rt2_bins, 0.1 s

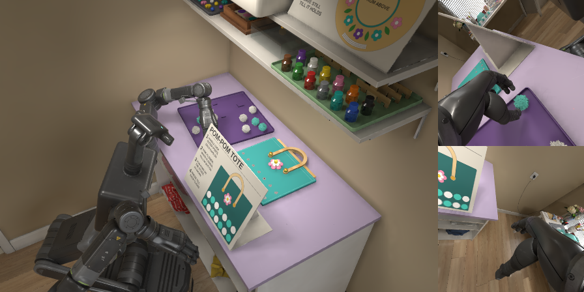R 319 -345 1044, 0 0 -100, 100 0 0, 96, tips 15 -12 123, 21 106 124, 4 106 125, -13 107 122, -28 104 102. L 341 380 872, 1 0 -100, -29 96 -1, 44, tips 15 -17 125, 24 -76 125, 6 -76 126, -10 -40 66, -21 -39 60. Base. Camera 514 -955 2060, -6 73 -68, 100 6 -3

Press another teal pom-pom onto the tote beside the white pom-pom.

0 128 128 128 128 128 128 0 128 128 128 128 128 128 128 128 128 128 128 128 128 128 128 128 128 128 128 128 128 140 128 128 128 128 128 128 128 128 128 128 128 128 128 128 128 128 128 128
